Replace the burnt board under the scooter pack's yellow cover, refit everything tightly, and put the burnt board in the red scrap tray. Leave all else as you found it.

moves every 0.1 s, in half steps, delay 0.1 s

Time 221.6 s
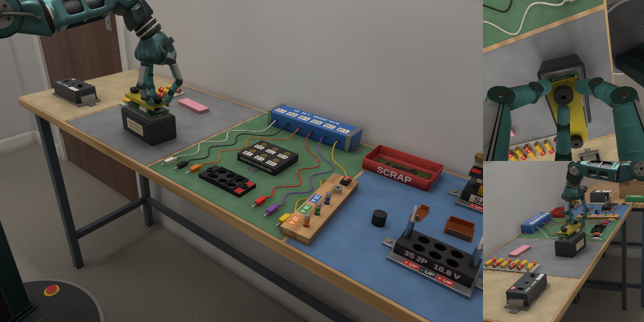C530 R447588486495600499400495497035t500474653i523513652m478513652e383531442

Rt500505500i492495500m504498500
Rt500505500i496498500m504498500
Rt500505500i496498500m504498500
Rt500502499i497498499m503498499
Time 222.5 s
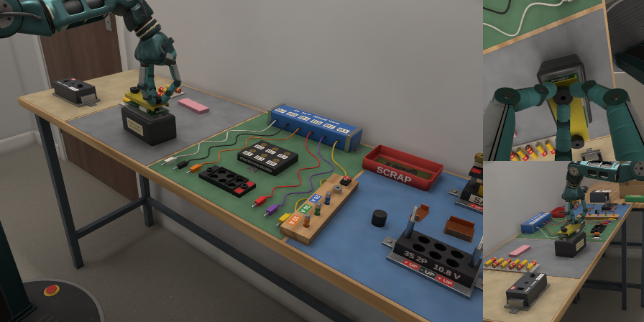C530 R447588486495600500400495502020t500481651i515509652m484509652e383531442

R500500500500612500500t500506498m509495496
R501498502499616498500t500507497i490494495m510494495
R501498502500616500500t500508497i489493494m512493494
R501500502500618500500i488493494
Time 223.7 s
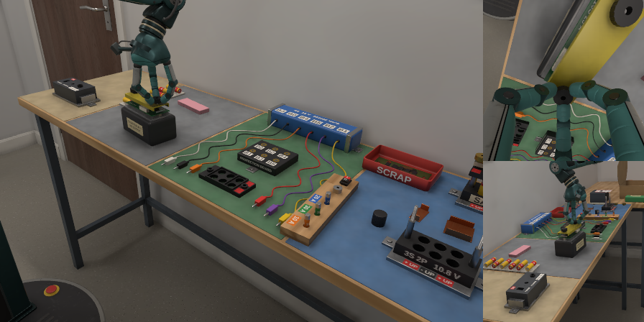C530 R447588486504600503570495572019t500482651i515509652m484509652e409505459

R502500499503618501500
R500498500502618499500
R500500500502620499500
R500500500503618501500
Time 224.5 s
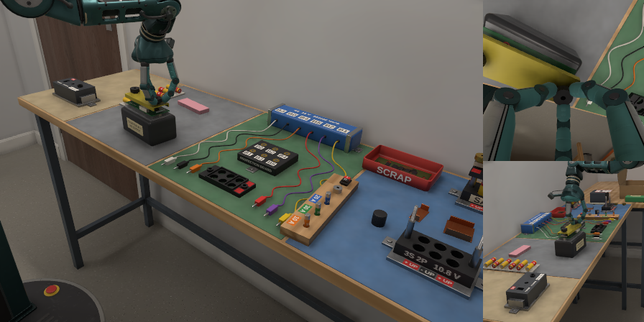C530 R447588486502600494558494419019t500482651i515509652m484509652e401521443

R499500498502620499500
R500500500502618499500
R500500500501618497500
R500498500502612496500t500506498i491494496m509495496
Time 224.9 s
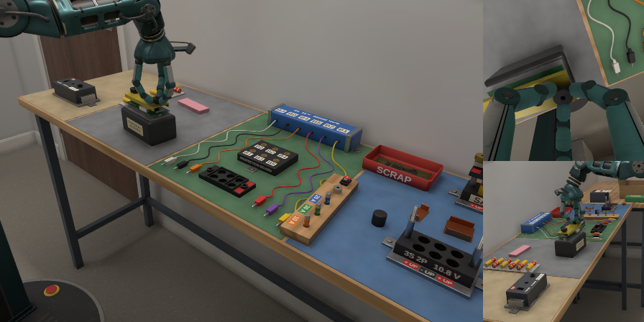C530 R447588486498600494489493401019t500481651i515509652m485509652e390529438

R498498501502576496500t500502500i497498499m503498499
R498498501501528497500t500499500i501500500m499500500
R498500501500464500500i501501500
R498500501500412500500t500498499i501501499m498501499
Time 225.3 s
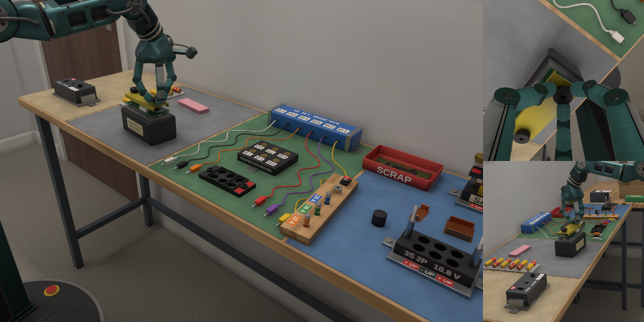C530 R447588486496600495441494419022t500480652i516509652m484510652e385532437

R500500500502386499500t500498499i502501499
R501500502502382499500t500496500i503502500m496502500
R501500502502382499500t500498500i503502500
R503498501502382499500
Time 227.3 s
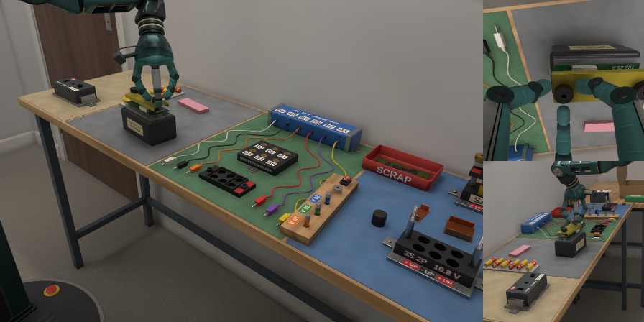C530 R447588486498600506466494594036t500473652i523513653m477513652e397517455

R499500498499382498500
R499500498499382498500
R500500500500384500500
R500500500500384500500
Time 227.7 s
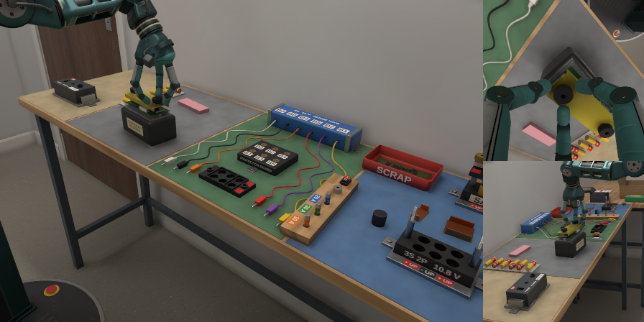C530 R447588486495600502408494538036t500473652i523513653m477513652e387527447

R500500500502382499500
R499502498501390497500
R502500499501428497500
hold
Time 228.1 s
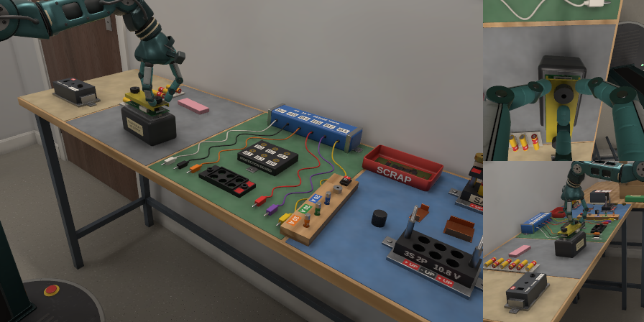C530 R447588486495600498408495462036t500473652i523513653m477513652e383532439

hold
hold
Rt500505500i495497500m505497500
Rt500510500m509495500
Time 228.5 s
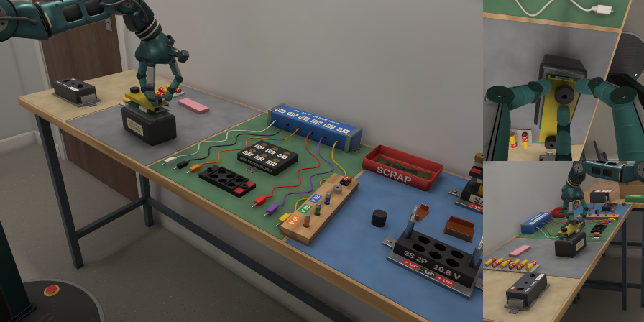C530 R447588486496600498410495457036t500474652i523513653m477513652e383532438

Rt500507500m504498500
Rt500505500i495497500m505497500
Rt500501499i498499499m502499499
Rt500504498i495497497m506496497
Rt500507497i492495495m509495495
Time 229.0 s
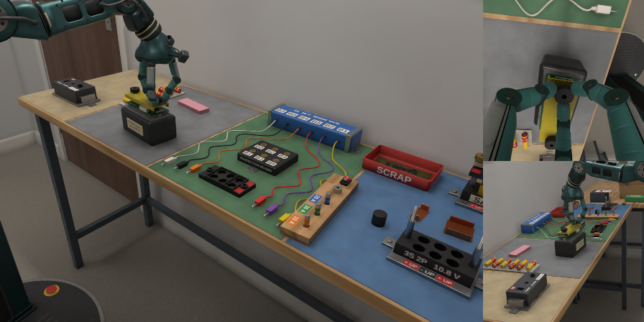C530 R447588486496600498410495457021t500482652i517510652m484509652e383532438

Rt500507497m509495495
R499500498500524500500i492495496
R498500497499568503500m509495496
R498500497499602503500t500507497i491495496
R499500498498616501500m510494496
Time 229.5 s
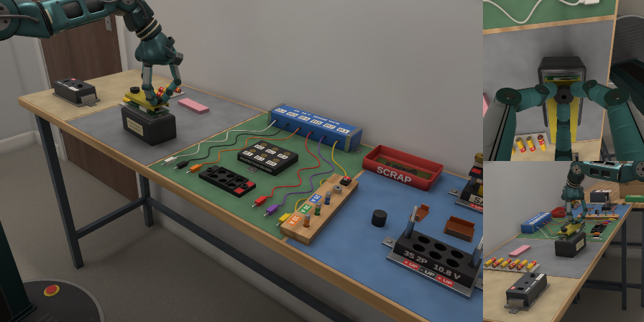C530 R447588486494600499403494476020t500482652i516509652m485509652e383531440

R499500498497618499500t500509496i490494495m511493494
R498500497497618499500t500510496i488493494m512493494
R498500497500618500500
R497500499500618500500i489493494
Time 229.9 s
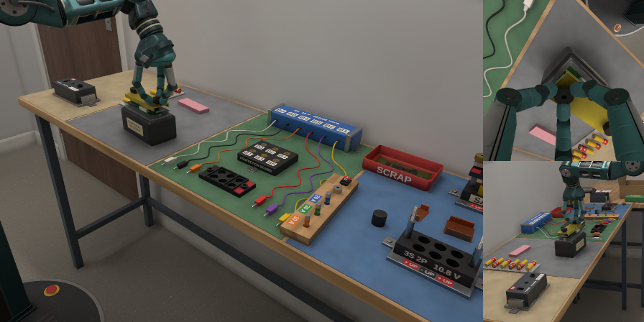C530 R447588486496600504423494563019t500483652i516509652m485509652e388526448

R497498499498618501500i489493494
R497498499498618501500
R497500499501618502500
R498500501501616502500
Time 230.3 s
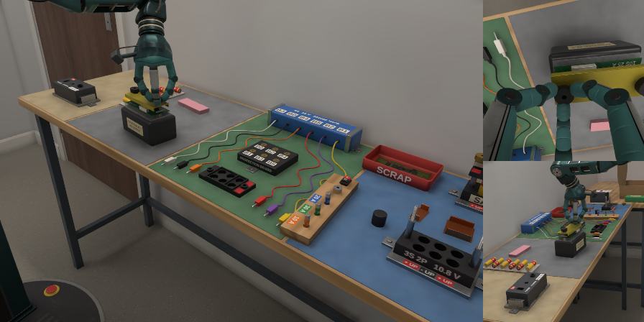C530 R447588486500600505495495600019t500483652i516509652m485509652e398516456

R498498501500616500500
R498498501500618500500
R498500501500618500500
R499500503501618502500
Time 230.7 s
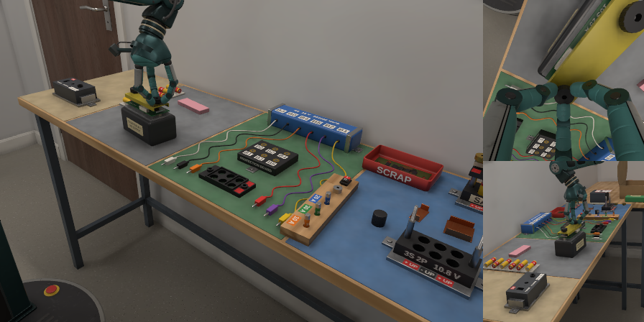C530 R447588486504600504562494578019t500483652i516509652m485509652e408506458

R501498502501616502500
R501500502502616499500
R501500502502618499500
R501500502502618499500
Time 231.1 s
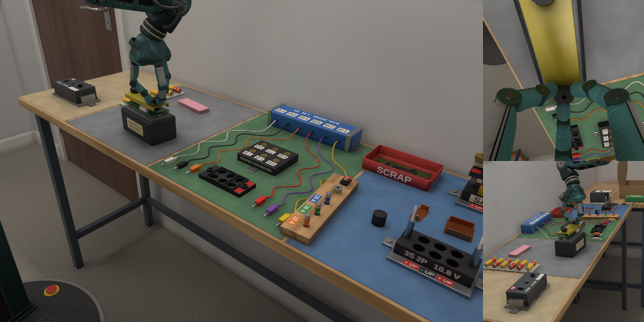C530 R447588486506600499600494497019t500483652i516509652m485509652e409509452

R501500502500618500500
R503500501500618500500
R503500501502618499500
R503500501502616499500i490493494m512492493
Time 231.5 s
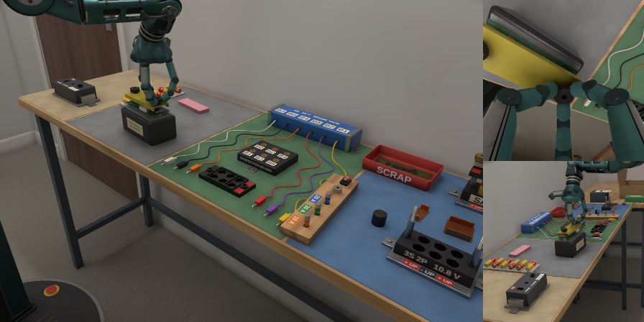C530 R447588486503600495565494424019t500483652i516509652m485509652e401521443

R502500499500616500500i490493494m512492493
R502500499500618500500i490492494m512492493
R502500499499618498500i490492494m512492493
R501500497499616498500i490492494m512492493
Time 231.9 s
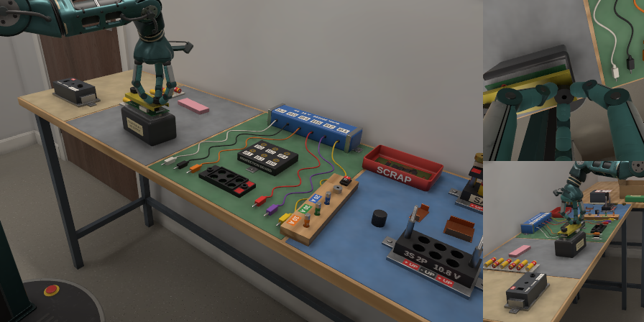C530 R447588486498600494488494401019t500483652i516509651m485509652e391529438

R502498499501594497500t500505498i495496498m506496497
R502498499502554499500t500501500i500500501m500500501
R501500497500494500500t500499500i501500500m499500500
R501500497498434501500t500498500i501501500m499501500
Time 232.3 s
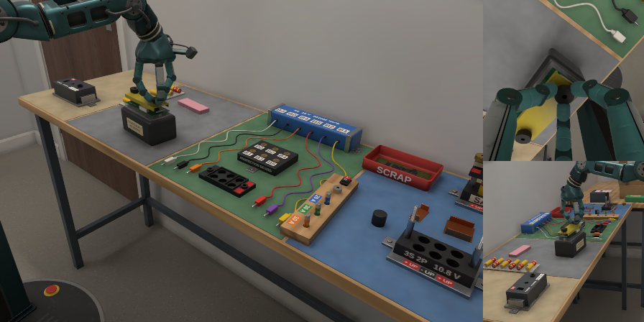C530 R447588486497600496439495421020t500482652i517510652m484509652e384532437

R499500498498396501500t500498499i502501499m499501499
R497500499500382500500t500498499i503502499m498501499
R498500501501382502500t500494500i504503500m495503500
R498500501501382502500t500493500
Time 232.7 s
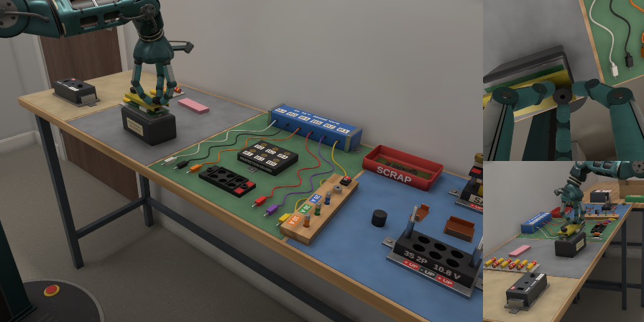C530 R447588486500600494505494400026t500478652i519511651m482510652e390529437

R500498500501382502500t500495500
R500500500501382502500t500499500i502501501
R500500500500382500500
R500500500500382500500
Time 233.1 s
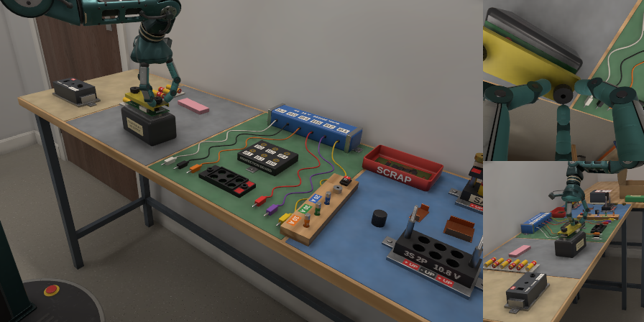C530 R447588486504600496577494436035t500473652i522513652m478513653e401521443

R500498500500382500500
R500498500501382502500
R498498501501382502500
R500498500500382500500
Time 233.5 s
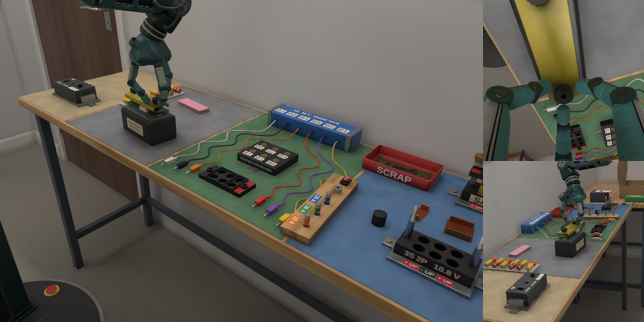C530 R447588486505600501599495514035t500474652i523513653m478513653e409510452

R498500501500382500500
R498500501500382500500
R500498500500382500500
R500500500499382498500
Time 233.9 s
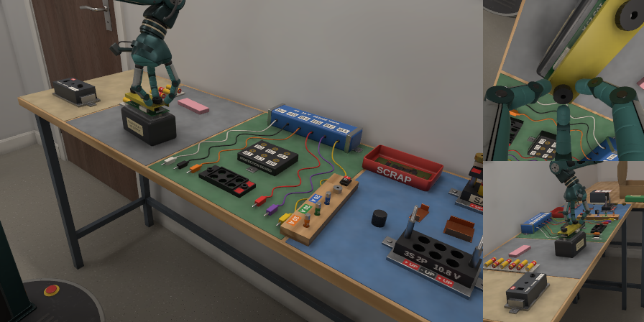C530 R447588486503600505556494583035t500474652i523513653m478513653e408506458

R500500500499382498500
R499500498499382498500
R499500498500384500500
R499500498500384500500
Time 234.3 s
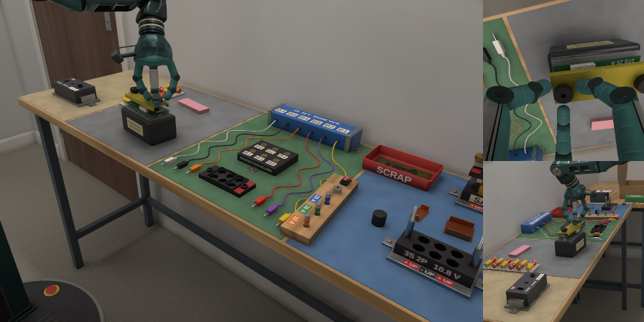C530 R447588486499600506486494599035t500474652i523513653m478513653e398516456

R500500500500382500500
R499502498499382498500
R499502498499382498500
R499500498500382500500
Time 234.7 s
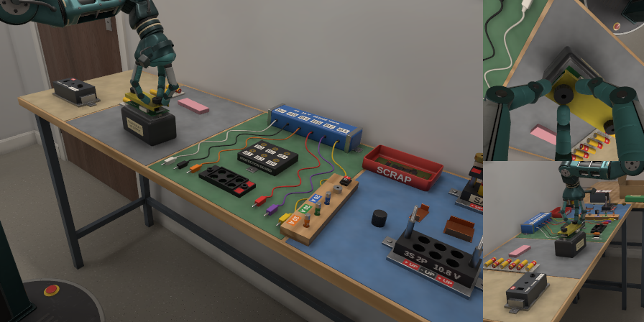C530 R447588486495600502412494548035t500474652i523513653m478513653e388526448

R500498500502408499500
R502500499502452499500
hold
hold
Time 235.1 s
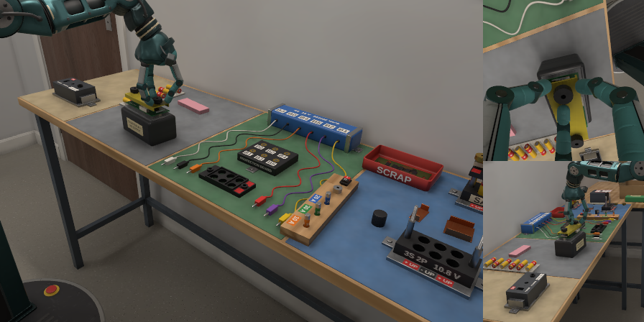C530 R447588486494600500400494497035t500474652i523513653m478513653e384530442

hold
Rt500505500i495497500m505497500
Rt500510500
Rt500507501
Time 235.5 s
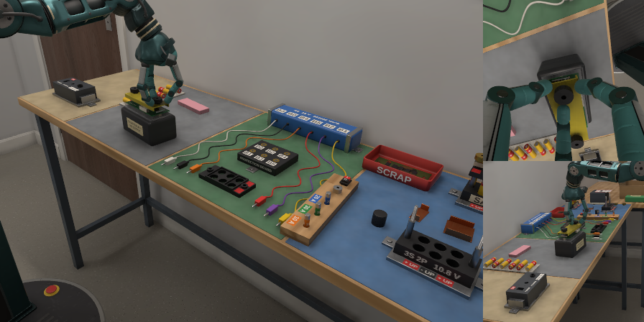C530 R447588486494600500400494498031t500476652i521512653m480512653e384530442

Rt500504500i495497500m505497500
Rt500501499i497498499m503498499
R498500501t500505497i493496496m507496496
Rt500507497i492495495m509495495
Rt500507497
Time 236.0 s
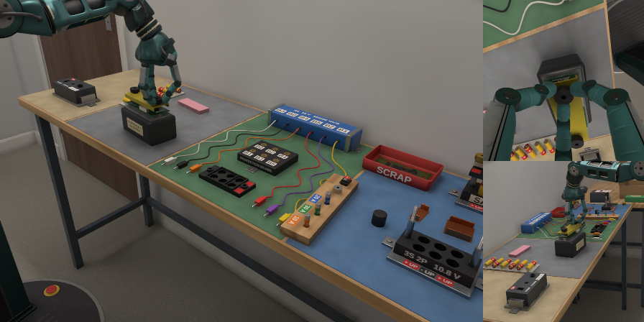C530 R447588486494600500400494498021t500481652i516509652m484509652e384530442

R500498500500524500500
R497498499500568500500
R497500499500602500500
R498500501500616500500t500507497m508495496
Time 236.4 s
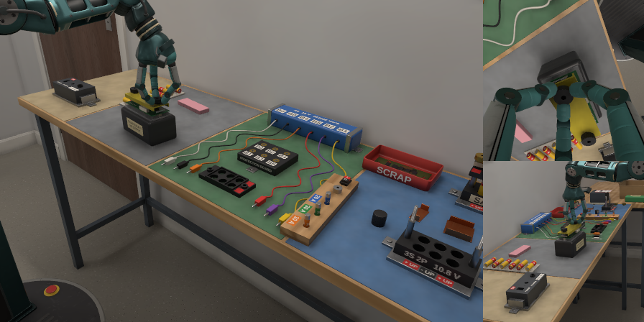C530 R447588486494600502404494527020t500482652i515509651m484509652e385529444

R498498501498618501500t500508497i492495496m510494495
R498498501498618501500t500509496i490494495m511493494
R498498501498618501500i490493495m512493494
R498498501500618500500
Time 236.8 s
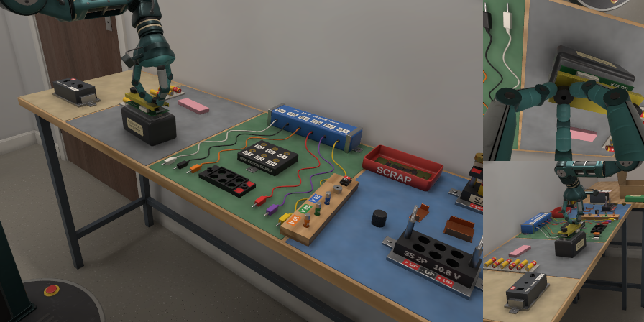C530 R447588486498600505455494589019t500482652i515509651m484509652e392522452

R498498501500618500500i490493495m511493494
R499498503501618502500m511493494
R501498502501618502500
R501498502501616502500
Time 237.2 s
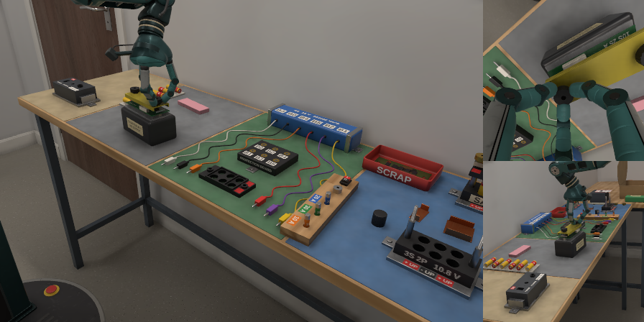C530 R447588486502600505526494596019t500482652i515509651m484509652e403511458

R501498502501618502500
R501498502501618502500
R501498502503618501500i490493495m511492494
R501498502502618499500i490493495m511492494
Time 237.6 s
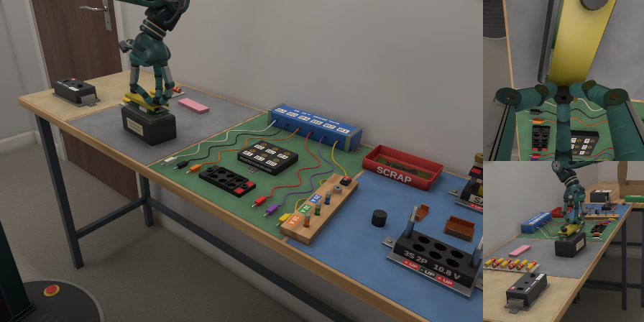C530 R447588486505600501593495537019t500482652i515509652m484509652e410505457

R500498500502618499500i490493495m511492494
R502500499502618499500i490493495m511492494
R502500499502618499500i490493494m511492493
R502498499500618500500i490493494m511492494
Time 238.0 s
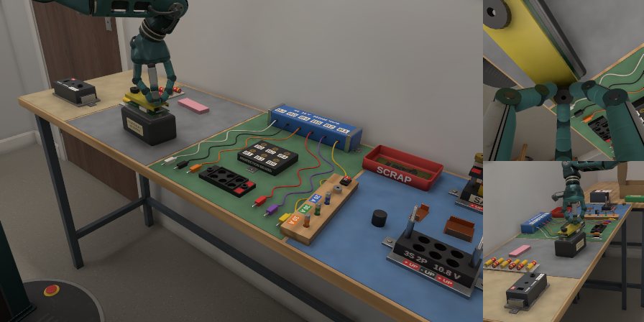C530 R447588486505600497590494457019t500482652i515509652m484509652e406515448

R502498499502618499500i490493494m511492493
R501500497502618499500i491493495m511492494
R499498498502618499500i491493495m511492494
R499498498500616500500i491493495m511491494
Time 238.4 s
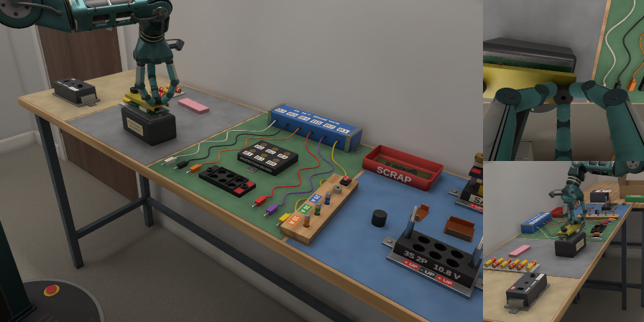C530 R447588486502600494529494404019t500482652i515509652m484509652e396525440

R499500498500616500500i491492494m511491493
R499500498499618498500i490492494m511491494
R499498498499594498500t500505498i495496497m506496497
R500498500499552498500t500501500i500500501m500500501
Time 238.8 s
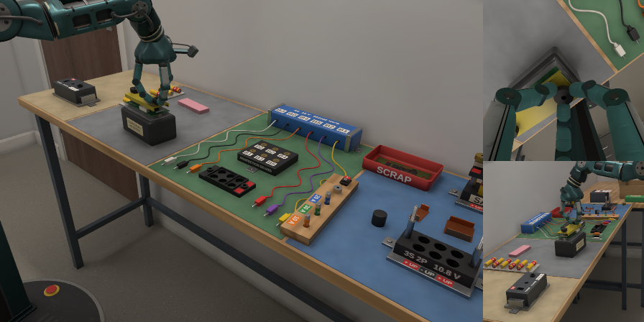C530 R447588486497600495450494414019t500482652i515509652m484509652e386531437

R497498499499494498500t500499500i501500500m499500500
R497498499499436498500t500498500i501501500m499501500
R499500498500398500500t500498499i501501499m498501499
R502500499500384500500t500497499i502501499m497502499
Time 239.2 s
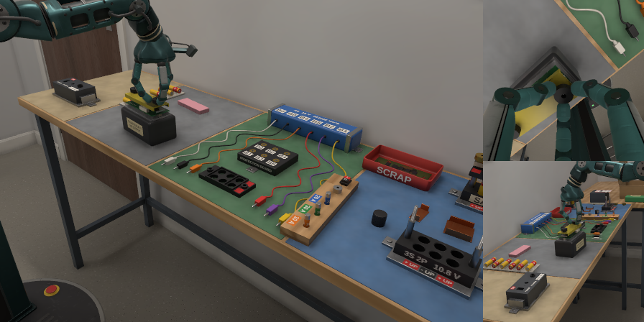C530 R447588486498600495455494411023t500480652i517510653m483510652e386531437

R502498499500382500500t500495500i505503500m495503500
R500500500500382500500
R500500500500382500500t500497501
R500500500500382500500
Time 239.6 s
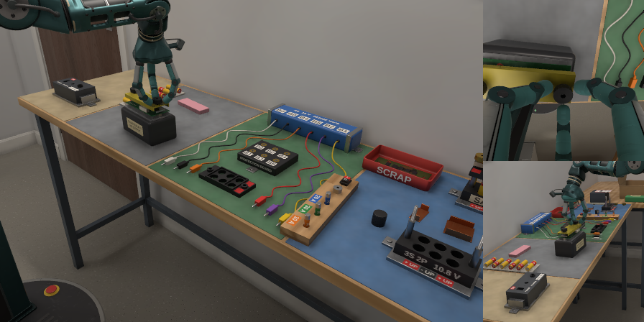C530 R447588486503600495544494411033t500475652i522513652m478513652e395526439

R500498500498382501500
R500498500498382501500
R500498500498382501500
R500500500501382502500
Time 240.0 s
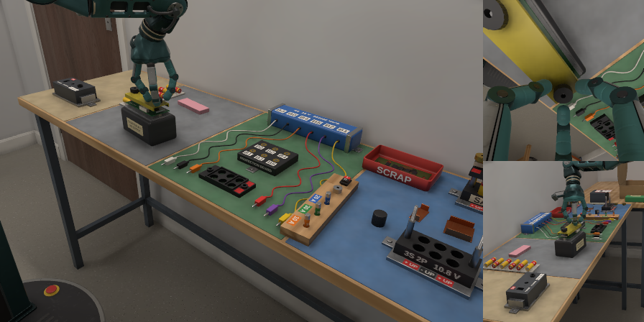C530 R447588486506600498596494473035t500474652i522513652m478513652e405516447

R498500501501382502500
R498500501500382500500
R498498501500382500500
R500498500500382500500
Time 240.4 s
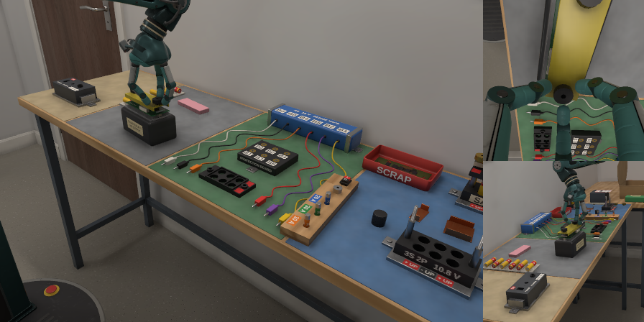C530 R447588486505600503585494553035t500474652i522513652m478513652e410506456

R500500500499382498500
R499502498499382498500
R500500500497382499500
R500500500499382498500
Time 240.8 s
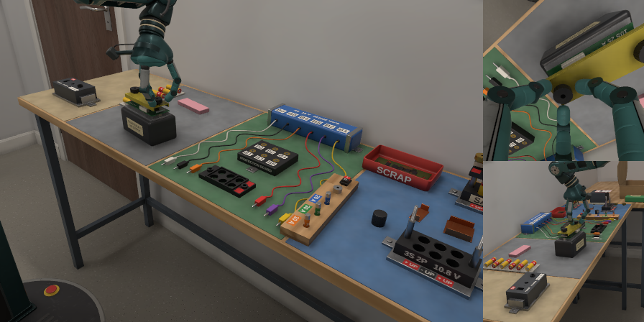C530 R447588486501600506518494598035t500474653i522513652m478513652e403511458

R500500500500382500500
R499500498500384500500
R499500498499384498500
R499502498499382498500
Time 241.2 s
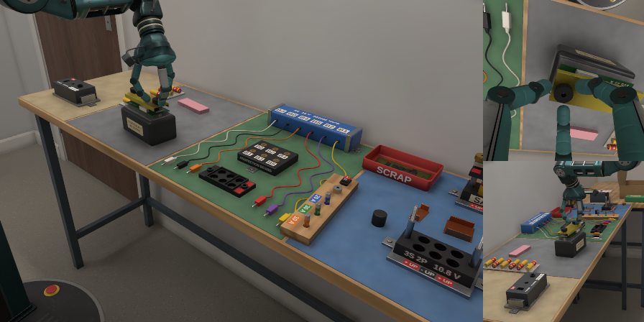C530 R447588486496600505440494579035t500474653i522513652m478513652e393521453

R499502498500382500500
R500500500500382500500
R500502500500384500500
R500502500500382500500
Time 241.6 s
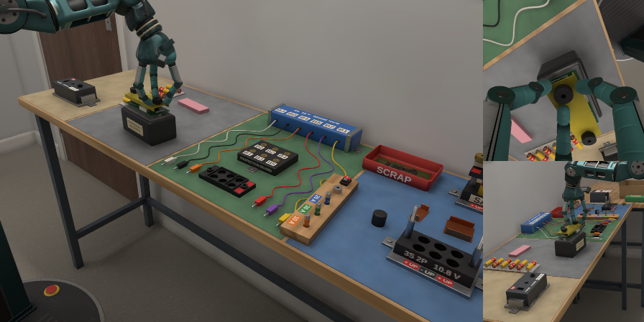C530 R447588486494600500401494508035t500474653i523513652m478513652e385529444

R502500499502408499500
R502500499501452497500t500499500
hold
R497502499500498500500
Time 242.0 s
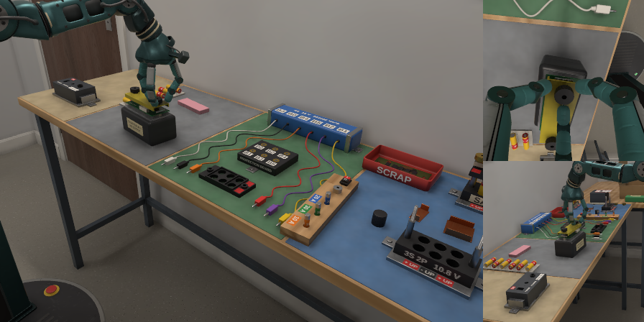C530 R447588486496600497410495458035t500474652i523513652m478513652e383532439

hold
R500500500
Rt500506500i495497500m504498500
Rt500508500i494496500m506497500
Rt500504498i495497498m505497498
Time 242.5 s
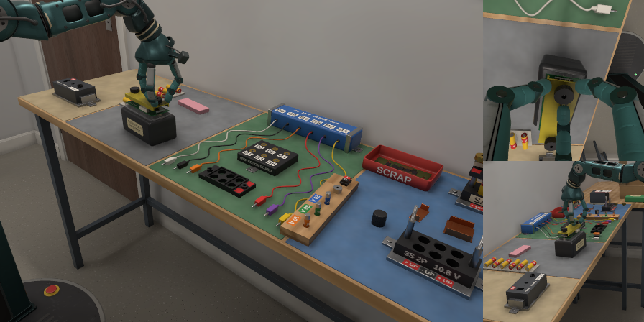C530 R447588486495600498410495457034t500474652i522513652m478513652e383532439

Rt500506498i492495497m508495497
Rt500506497i491495496m509495496
Rt500507498i491495496m509495496
Rt500506498i490494496m509495496
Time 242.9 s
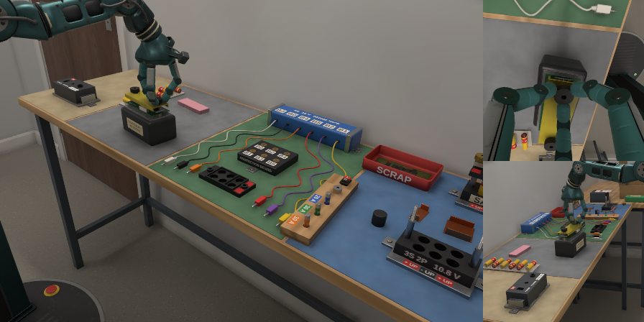C530 R447588486495600498410495457020t500482651i516509651m484509651e383532439

Rt500507498i489494495m510494496
R499498498500524500500t500507497i488493494m511494495
R499500498499568503500t500508496i487493493m512493494
R499500498499602503500t500509496i487492493m513492493
R499500498498616501500t500510495i486492492m514492492
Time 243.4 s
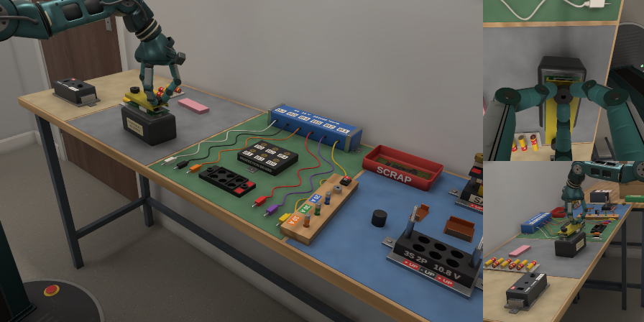C530 R447588486494600499403494476019t500482651i516509651m484509651e383531440

R499500498500620500500t500511495i485491492m515491492
R499498498500620500500
R499498498500618500500
R499500498498618501500
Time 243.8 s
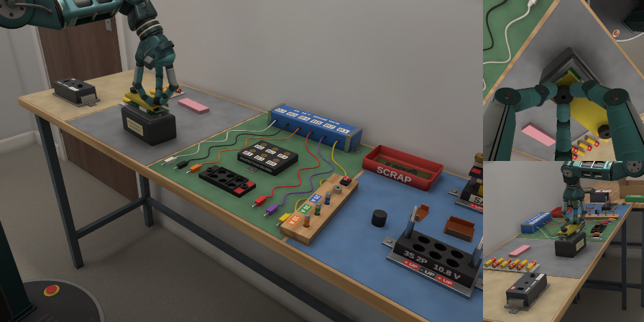C530 R447588486495600504417493556019t500482651i515509651m484509651e388526448

R499500498498618501500
R497498499498618501500
R497498499500618500500
R497498499500618500500
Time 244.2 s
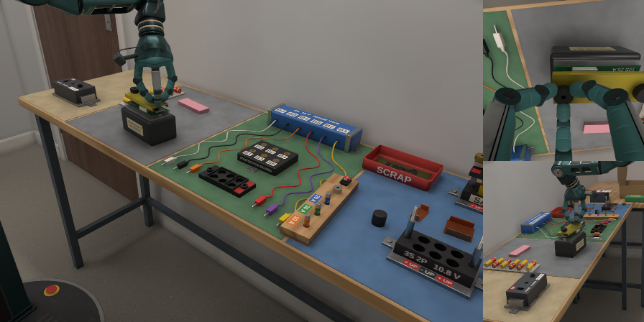C530 R447588486499600506486494599019t500482651i515509651m484509651e398516456

R499498498500618500500
R498498501500618500500
R498498501501618502500
R500498500501618502500
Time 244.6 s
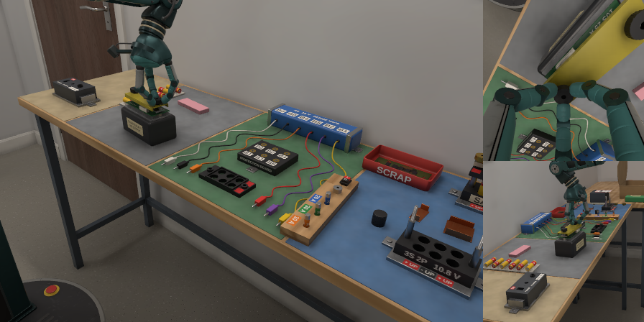C530 R447588486504600504563494577019t500482651i515509652m484509651e407507458

R500498500501618502500
R500500500500618500500
R500500500500616500500
R500500500500618500500
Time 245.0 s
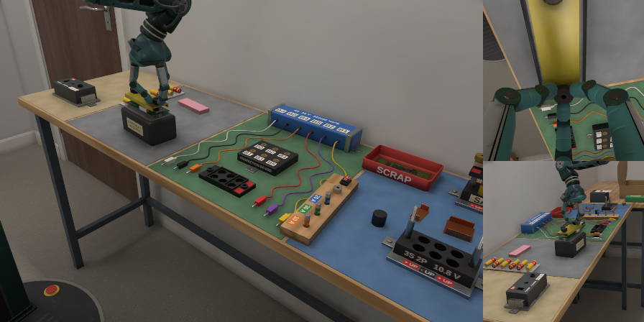C530 R447588486506600500600494505019t500482651i515509652m485509651e409510452

R501500502502618499500
R501500502502618499500
R500500500500618500500
R502500499500618500500
